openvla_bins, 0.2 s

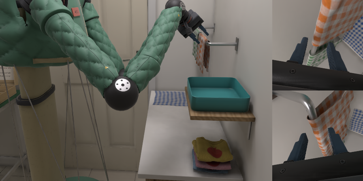R 316 -257 1278, 69 47 55, -69 65 32, 45. L 335 -324 1455, 70 47 55, -69 65 32, 42. Base. Camera 1477, -2 -94 -34

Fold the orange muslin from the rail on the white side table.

136 135 130 128 128 128 104 136 136 130 128 128 128 93 128 128 128
